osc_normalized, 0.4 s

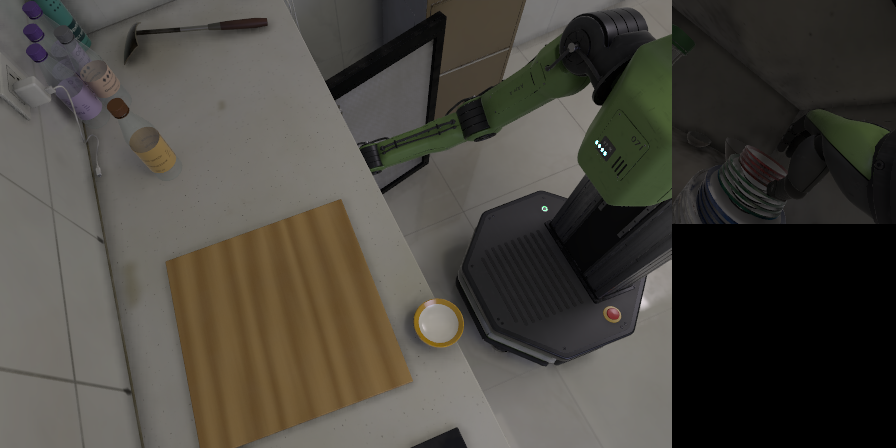R 648 -373 165, 75 -10 -65, 65 -8 76, 45, tips 16 12 125, 23 71 125, 6 72 125, -10 40 66. Base. Camera 631 269 1254, -4 -43 -90, -93 34 -11

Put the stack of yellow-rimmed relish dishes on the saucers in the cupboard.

[-0.037, 0.011, 0.172, 0.005, 0.073, -0.013, 0.26, 0.001, 0.041, 0.000, 0.000, 0.000, 0.000, 0.000, 0.000, 0.000, 0.000, 0.000, 0.000, 0.000, 0.000, 0.000]
